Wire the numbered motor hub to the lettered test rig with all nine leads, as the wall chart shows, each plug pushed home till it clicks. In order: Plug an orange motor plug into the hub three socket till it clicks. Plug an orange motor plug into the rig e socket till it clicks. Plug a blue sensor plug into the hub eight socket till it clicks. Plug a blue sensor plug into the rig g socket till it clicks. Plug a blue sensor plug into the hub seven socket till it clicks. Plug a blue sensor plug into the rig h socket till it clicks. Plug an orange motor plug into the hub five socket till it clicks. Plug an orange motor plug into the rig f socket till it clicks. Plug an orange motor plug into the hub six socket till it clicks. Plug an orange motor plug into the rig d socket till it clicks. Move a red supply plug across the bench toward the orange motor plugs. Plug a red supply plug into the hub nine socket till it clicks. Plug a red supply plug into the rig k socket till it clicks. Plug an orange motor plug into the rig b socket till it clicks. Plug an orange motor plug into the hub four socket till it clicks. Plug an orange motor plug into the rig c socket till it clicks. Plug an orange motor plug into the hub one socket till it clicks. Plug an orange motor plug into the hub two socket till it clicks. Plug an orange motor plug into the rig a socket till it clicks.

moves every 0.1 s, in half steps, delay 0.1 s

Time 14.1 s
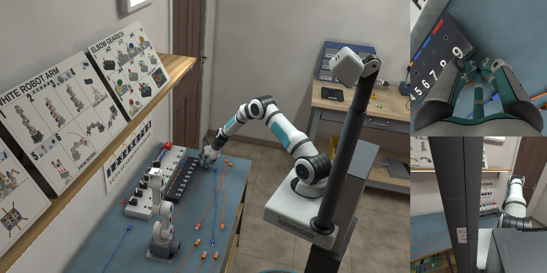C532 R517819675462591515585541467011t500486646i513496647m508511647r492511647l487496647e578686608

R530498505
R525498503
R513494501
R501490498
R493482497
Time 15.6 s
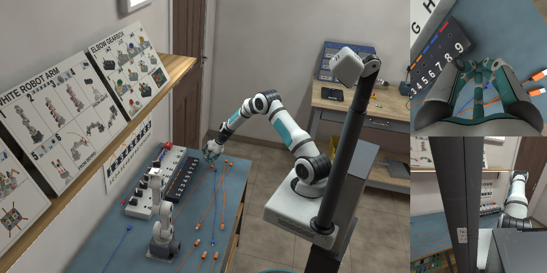C532 R520808676462591513587541471017t500483646i515495646m509513646r490513647l485495646e581678606

R504472495502472494500t500489500i511496500m507509500r493509500l489496500
R503478497502466494500t500489500i511496500m507509500r493509500l489496500
R505482498502464494500r495507500l492497500
R506486496503464493500
R507488494501464492500
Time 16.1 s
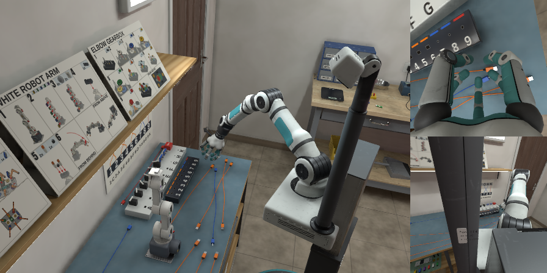C532 R521803675465593504593536500044t500470646i528491646m517524646r482524646l472491646e582677606

R507488494500464494500
R508490495500464494500
R508490497503462493500
R508490497503462493500
R507490494500464494500
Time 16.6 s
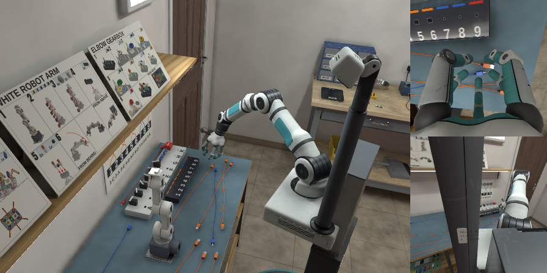C532 R523800674472596493589528536045t500469646i529490646m518525646r482525647l471490646e582679607

R507492494500464494500
R507492494503464493500
R507492494503464493500
R507494494501464492500
R506494496501464492500
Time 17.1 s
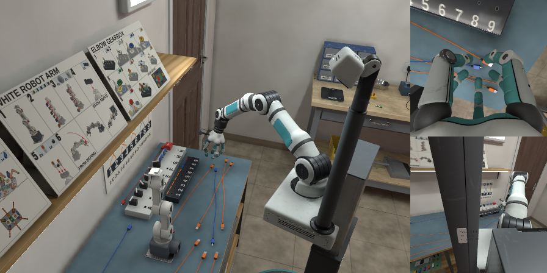C532 R525799672483598487573522565045t500469646i529490646m518525646r482525647l471490646e581681607

R504494495501464492500
R505494493501464492500
R505494493501464492500
R507494494501464492500
R507496494501464492500
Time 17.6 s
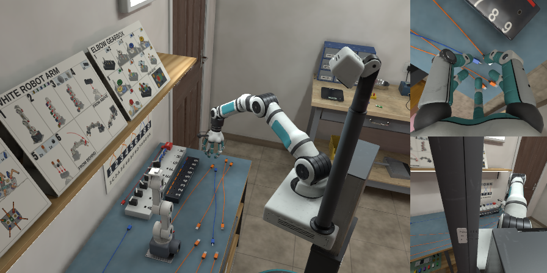C532 R527798671495599484548516586045t500469646i529490646m518525646r482525647l471490646e578684607

R507496494499464491500
R504496495499464491500
R504498495501464492500
R506496496501464492500
R506496496499464491500
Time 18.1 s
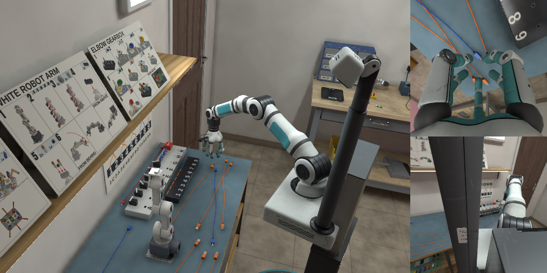C532 R528797670509598484517514598045t500469646i529490646m518525646r482525647l471490646e575687606

R506498496499464491500
R504498495500464489500
R505498498500464489500
R505498498499464491500
R503498497499464491500
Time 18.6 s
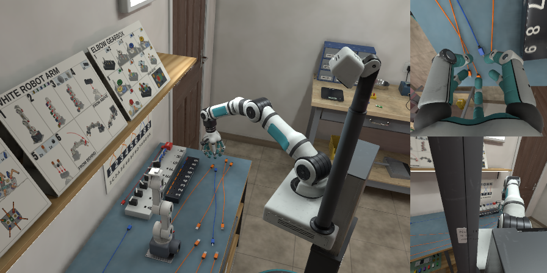C532 R530797670522597489484515598045t500469646i529490646m518525646r482525647l471490646e571689605

R504498495497464490500
R505498498497464490500
R505500498498464489500
R503500497498464489500
R503500499497464490500
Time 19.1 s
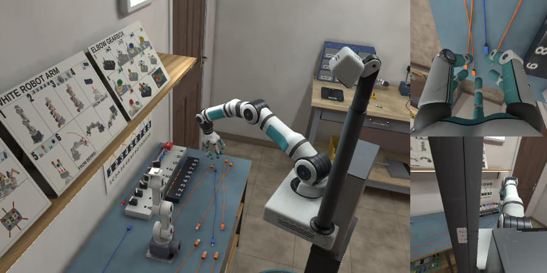C532 R531798669533594496456520588045t500469646i529490646m518525646r482525647l471490646e568691603

R504498500497464490500
R503500499498464489500
R503500499498464489500
R503500499498466489500
R503500499497466490500
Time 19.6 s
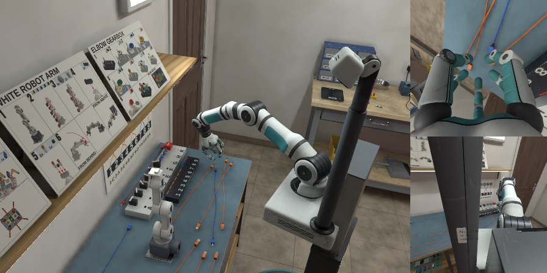C532 R531798670542590506432528568045t500469646i529490646m518525646r482525647l471490646e565691600

R503500499497464490500
R502500501498464489500
R502502501496466488500
R500504500496466488500
R500504500496464488500
